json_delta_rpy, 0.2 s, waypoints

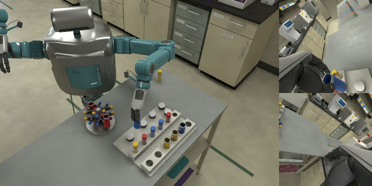R 300 -314 322, 0 0 -100, 100 -1 0, 96, tips 15 -12 123, 21 106 124, 4 106 125. L 612 274 209, 1 0 -100, -95 31 0, 24, tips 15 -27 124, 22 -66 125, 4 -67 125. Base. Camera 1280 200 1016, -71 9 -70, 12 99 1

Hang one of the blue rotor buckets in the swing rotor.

{"right": {"position": {"x": 0.2, "y": 1.1, "z": -0.1}, "rotation": {"roll": 0.1, "pitch": 0.1, "yaw": 0.6}, "thumb": {"thumb_x": 0.0, "thumb_y": 0.1, "thumb_z": 0.0}, "index": {"index_x": 0.0, "index_y": -0.1, "index_z": 0.0}}, "left": {"position": {"x": -78.0, "y": -61.0, "z": 0.0}, "rotation": {"roll": -0.1, "pitch": 0.6, "yaw": -13.0}, "grip": 0.10, "thumb": {"thumb_x": 1.2, "thumb_y": -15.0, "thumb_z": -4.0}, "index": {"index_x": -0.9, "index_y": 11.4, "index_z": -3.5}, "middle": {"middle_x": 0.3, "middle_y": 4.2, "middle_z": -1.3}}, "base": {"forward": 0.0, "left": 0.1, "turn_left": 0.0}}
